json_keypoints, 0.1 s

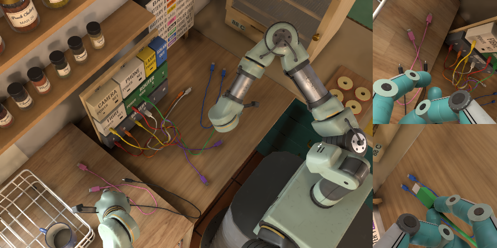R 423 -207 182, 21 -66 -72, -21 69 -69, 14, tips 0 27 100, 8 3 145, -8 3 145. L 486 339 298, 58 -27 -77, 70 -32 64, 21, tips 0 -28 101, 12 -7 146, -11 -7 146. Base. Camera 148 435 1333, 27 -36 -89, -77 -64 2
{"right": {"points": [397.8, -127.9, 268.8, 426.5, -218.6, 193.7, 419.2, -195.2, 170.3], "thumb": [0.0, 27.4, 99.7], "index": [8.3, 2.8, 145.2], "middle": [-8.2, 2.8, 145.3]}, "left": {"points": [415.5, 370.5, 390.0, 499.8, 332.1, 311.1, 471.5, 344.9, 285.0], "thumb": [0.0, -28.2, 101.2], "index": [11.6, -6.9, 146.5], "middle": [-11.4, -6.6, 146.3]}, "base": [0.0, 0.0, 0.000]}

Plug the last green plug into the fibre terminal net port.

{"right": {"points": [402.2, -92.6, 290.3, 446.8, -170.2, 209.7, 439.7, -157.5, 196.0], "thumb": [0.0, 27.3, 99.8], "index": [-0.8, 1.5, 140.5], "middle": [0.7, 2.5, 141.2]}, "left": {"points": [415.4, 370.9, 389.9, 499.7, 332.5, 311.0, 471.4, 345.3, 284.9], "thumb": [0.0, -28.1, 101.0], "index": [12.5, -7.6, 145.9], "middle": [-11.0, -6.6, 146.4]}}
